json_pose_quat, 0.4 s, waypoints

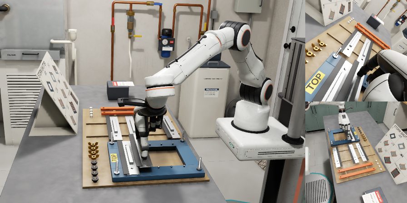R 602 253 78, 1 0 -100, 0 -100 0, 82, tips 22 -4 177, 21 136 178, 9 64 89, -15 61 79, -31 59 72. Base. Camera 795 1361 645, -19 -92 -34, -98 18 5
{"arm": {"position": [0.602, 0.253, 0.078], "rotation": [0.002, 1.000, 0.000, 0.004], "gripper": 0.082, "thumb": [0.022, -0.004, 0.177], "index": [0.021, 0.136, 0.178], "middle": [0.009, 0.064, 0.089], "ring": [-0.015, 0.061, 0.079], "little": [-0.031, 0.059, 0.072]}, "base": [0.000, 0.000, 0.000]}

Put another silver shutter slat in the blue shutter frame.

{"arm": {"position": [0.599, 0.256, 0.074], "rotation": [-0.001, 1.000, 0.000, 0.000], "gripper": 0.067, "thumb": [0.023, 0.018, 0.179], "index": [0.022, 0.116, 0.180]}}
